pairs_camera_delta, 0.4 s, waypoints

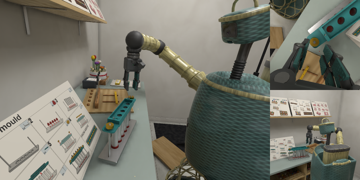R -22 -22 773, -9 94 34, -93 4 -36, 37. Base. Camera 474, 8 -93 -35

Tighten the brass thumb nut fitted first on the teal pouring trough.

position x=+1 y=+14 z=+13 rotation rx=+0.3 ry=-3.3 rz=-1.2 | base forward=+0 left=+0 turn_left=+0.0
